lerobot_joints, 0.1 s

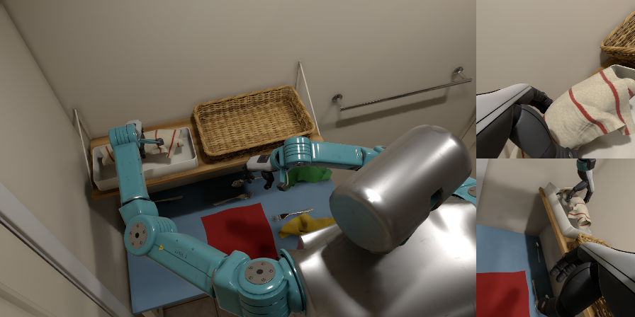R joints 57 4 -66 100 35 -84 37, 411 102 463, 0 0 -100, 75 66 0, 40, tips 15 19 124, 21 75 125, 4 74 125. L joints 65 42 -42 56 57 -58 0, 652 416 505, 14 -1 -99, -99 5 -14, 67, tips 15 -5 124, 21 -88 125, 4 -87 125. Torso joints 598. Base. Camera -168 330 1386, 59 -17 -79, -32 -95 -3
{"right_j1.pos": 57.3, "right_j2.pos": 3.9, "right_j3.pos": -66.4, "right_j4.pos": 99.7, "right_j5.pos": 34.7, "right_j6.pos": -83.8, "right_j7.pos": 37.3, "right_grip.pos": 42, "right_thumb_x.pos": 15.4, "right_thumb_y.pos": 19.3, "right_thumb_z.pos": 124.1, "right_index_x.pos": 21.3, "right_index_y.pos": 74.6, "right_index_z.pos": 125.4, "right_middle_x.pos": 3.9, "right_middle_y.pos": 74.2, "right_middle_z.pos": 125.3, "left_j1.pos": 65.0, "left_j2.pos": 41.6, "left_j3.pos": -41.6, "left_j4.pos": 56.2, "left_j5.pos": 56.9, "left_j6.pos": -58.1, "left_j7.pos": -0.5, "left_grip.pos": 70, "left_thumb_x.pos": 14.8, "left_thumb_y.pos": -5.5, "left_thumb_z.pos": 124.2, "left_index_x.pos": 21.0, "left_index_y.pos": -88.1, "left_index_z.pos": 125.4, "left_middle_x.pos": 3.8, "left_middle_y.pos": -87.4, "left_middle_z.pos": 125.4, "t1.pos": 597.7, "forward.pos": 0.0, "left.pos": 0.0, "turn_left.pos": 0.0}

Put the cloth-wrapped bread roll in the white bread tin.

{"right_j1.pos": 57.3, "right_j2.pos": 4.0, "right_j3.pos": -66.4, "right_j4.pos": 99.7, "right_j5.pos": 34.7, "right_j6.pos": -83.8, "right_j7.pos": 37.3, "right_grip.pos": 42, "right_thumb_x.pos": 15.5, "right_thumb_y.pos": 19.2, "right_thumb_z.pos": 124.1, "right_index_x.pos": 21.2, "right_index_y.pos": 74.7, "right_index_z.pos": 125.4, "right_middle_x.pos": 3.9, "right_middle_y.pos": 74.6, "right_middle_z.pos": 125.3, "left_j1.pos": 63.7, "left_j2.pos": 41.3, "left_j3.pos": -41.5, "left_j4.pos": 55.7, "left_j5.pos": 56.8, "left_j6.pos": -56.6, "left_j7.pos": -0.8, "left_grip.pos": 54, "left_thumb_x.pos": 15.3, "left_thumb_y.pos": -15.2, "left_thumb_z.pos": 124.2, "left_index_x.pos": 20.9, "left_index_y.pos": -82.2, "left_index_z.pos": 125.5, "left_middle_x.pos": 3.8, "left_middle_y.pos": -83.5, "left_middle_z.pos": 125.1, "t1.pos": 597.7, "forward.pos": 0.1, "left.pos": 0.0, "turn_left.pos": 0.0}
